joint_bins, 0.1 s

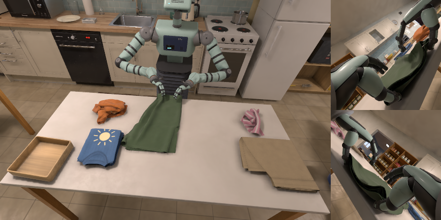R joints 45 47 -57 121 -4 -52 88, 523 -46 857, 58 33 -75, 65 37 67, 54, tips 8 9 104, 18 75 105, 3 76 105. L joints 37 44 -46 118 1 -44 72, 538 63 856, 58 -34 -74, -64 38 -67, 60, tips 13 -3 104, 18 -75 105, 3 -75 105. Torso joints 188. Base. Camera 1446 80 1610, -71 -8 -70, -13 99 2

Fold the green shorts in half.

129 128 128 127 129 129 128 188 128 128 128 128 128 128 128 128 128 128 128 128 128 128 128 128 189 128 128 128 128 128 128 128 128 128 128 128 128 128
